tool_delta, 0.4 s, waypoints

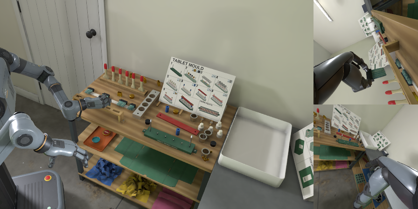R -270 825 620, 0 100 0, 95 0 32, 96, tips 17 -13 122, 29 106 123, 6 107 125, -18 107 121. L -222 1020 1223, 48 15 87, -86 27 43, 10, tips 16 -27 123, 25 -63 124, 6 -45 63, -13 -42 57. Base. Camera 1161, 4 65 76, 100 -7 0

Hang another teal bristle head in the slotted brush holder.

R500500500 L505501501500500500490t502494499i499507499m500500500r500499499 B500500500
